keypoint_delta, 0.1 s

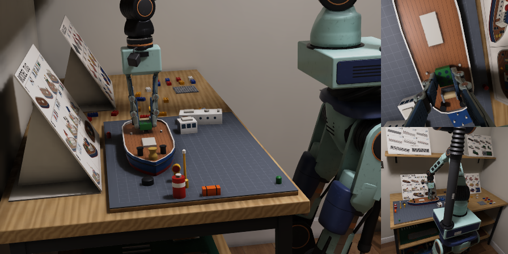R -132 422 1545, 0 100 0, -99 0 -15, 29. Base. Camera 1321, -1 28 96, 100 4 0

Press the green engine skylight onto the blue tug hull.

R500501500471500495529499504 B500500500
